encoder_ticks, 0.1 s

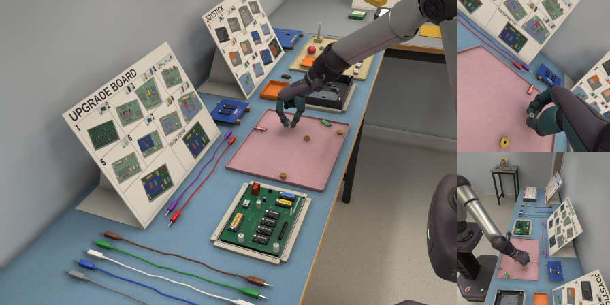R joints 12 28 -23 101 61 33 -78, 549 -200 40, 0 0 -100, 100 1 0, 3, tips 15 36 125, 24 55 125, 7 53 126, -10 41 57, -21 41 52. Torso joints 596. Base. Camera 276 859 693, 33 -75 -57, -92 -39 -3
2182,2372,1784,3202,2741,2420,1165,3,15,36,125,24,55,125,7,53,126,-10,41,57,-21,41,52,596,0,0,2048

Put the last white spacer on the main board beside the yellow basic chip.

2110,2297,1761,3247,2670,2413,1246,0,16,44,122,23,51,124,6,49,124,-10,42,56,-21,41,52,596,0,0,2048
